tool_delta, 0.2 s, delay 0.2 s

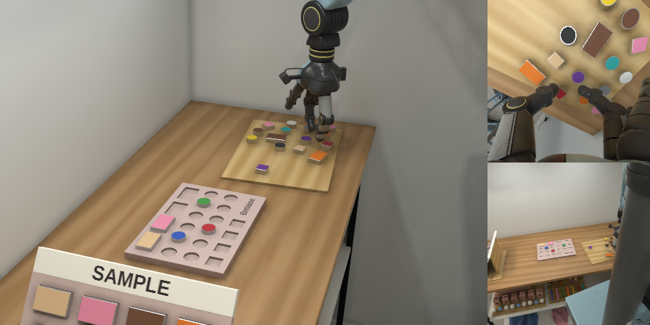R 197 636 1441, 1 100 0, -25 1 97, 34, tips 0 -30 176, 30 125 156, 0 27 178, -30 123 159. Camera 694, 1 46 89, 100 -3 0

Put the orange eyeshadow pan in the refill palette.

R458538502499500500501t500500500i500500500m500500500r500503498
